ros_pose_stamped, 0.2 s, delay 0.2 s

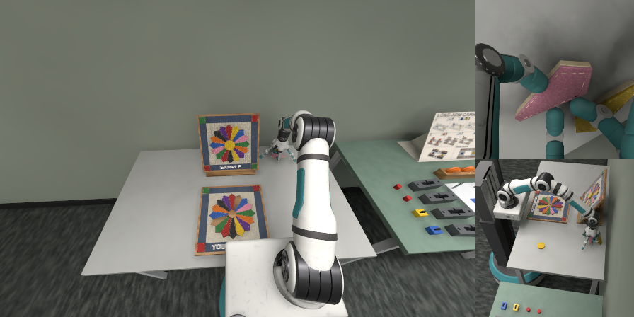R 706 -117 23, 1 1 -100, 98 -19 1, 29, tips 0 -23 132, 108 -35 133, 13 19 133, -12 17 132, -107 -34 134. Base. Camera 22 182 797, 66 -4 -75, -5 -100 0
pose: {position: {x: 0.7064, y: -0.1169, z: 0.0232}, orientation: {x: 0.770, y: 0.638, z: 0.004, w: 0.000}}
gripper: {position: 0.0285}
thumb: {thumb_x: 0.0000, thumb_y: -0.0231, thumb_z: 0.1321}
index: {index_x: 0.1082, index_y: -0.0350, index_z: 0.1333}
middle: {middle_x: 0.0131, middle_y: 0.0192, middle_z: 0.1328}
ring: {ring_x: -0.0118, ring_y: 0.0167, ring_z: 0.1322}
little: {little_x: -0.1066, little_y: -0.0345, little_z: 0.1343}
base: {forward: 0.0000, left: 0.0000, turn_left: 0.000}

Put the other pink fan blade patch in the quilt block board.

pose: {position: {x: 0.6349, y: -0.1236, z: 0.0592}, orientation: {x: 0.708, y: 0.706, z: 0.004, w: 0.000}}
gripper: {position: 0.0256}
thumb: {thumb_x: 0.0000, thumb_y: -0.0214, thumb_z: 0.1311}
index: {index_x: 0.1044, index_y: -0.0336, index_z: 0.1359}
middle: {middle_x: 0.0123, middle_y: 0.0165, middle_z: 0.1317}
ring: {ring_x: -0.0119, ring_y: 0.0169, ring_z: 0.1313}
little: {little_x: -0.1041, little_y: -0.0340, little_z: 0.1361}
base: {forward: -0.0001, left: -0.0001, turn_left: 0.000}
